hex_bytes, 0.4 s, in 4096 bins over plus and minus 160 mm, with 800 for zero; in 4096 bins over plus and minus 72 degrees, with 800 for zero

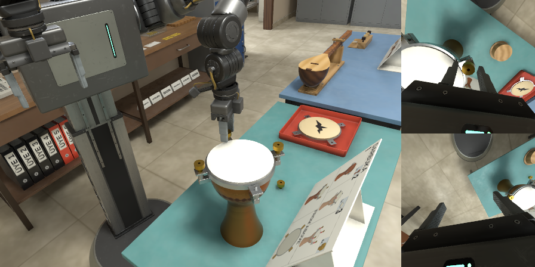R -330 235 539, 0 100 0, 80 0 60, 110. L 32 473 678, 0 100 0, 38 0 92, 44. Base. Camera 780, -6 57 82, 100 10 0

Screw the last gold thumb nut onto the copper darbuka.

8008008008008008000007E182067D7FF8017C798B800800800
